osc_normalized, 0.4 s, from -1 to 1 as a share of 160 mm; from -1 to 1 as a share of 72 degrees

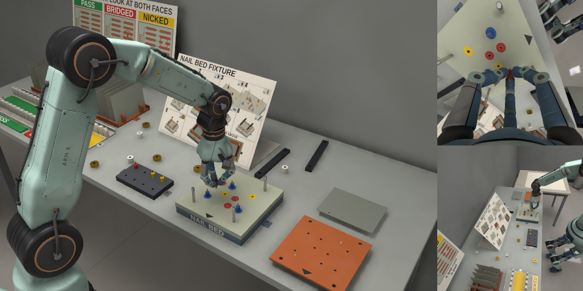R 375 -203 114, -1 0 -100, -20 98 0, 7, tips 0 -12 146, 10 6 146, -10 6 146. Base. Camera -463 -574 853, 76 32 -56, 37 -93 -4

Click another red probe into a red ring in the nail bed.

[-0.049, -0.185, -0.187, 0.000, -0.002, 0.003, 1.00, 0.000, -0.012, 0.008, 0.015, 0.010, 0.007, -0.014, 0.006, 0.005, 0.000, 0.000, 0.000]
